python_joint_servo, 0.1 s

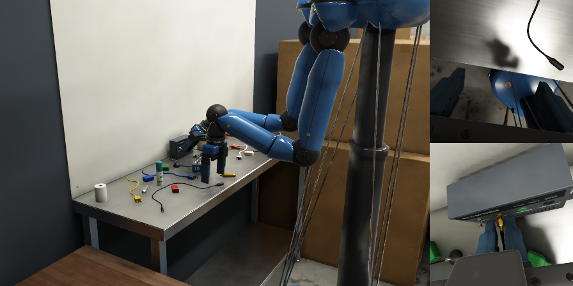R joints 11 5 93 5 -56 19, 608 -299 49, 66 -6 -75, -40 -87 -29, 14. L joints -15 2 113 1 -110 170, 438 120 81, 7 -3 -100, -42 -91 0, 94. Torso joints 802. Base. Camera 277 1482 606, 11 -95 -28, -99 -11 0
right.servo_j([0.185, 0.084, 1.627, 0.079, -0.986, 0.340])
right.gripper.move(0.014)
left.servo_j([-0.254, 0.036, 1.966, 0.014, -1.927, 2.965])
left.gripper.move(0.094)
torso.move(0.802)
base.move(0.000, 0.000, 0.000)

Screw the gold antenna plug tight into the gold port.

right.servo_j([0.031, 0.145, 1.575, -0.345, -1.132, 0.430])
left.servo_j([-0.252, 0.035, 1.966, 0.015, -1.927, 2.964])
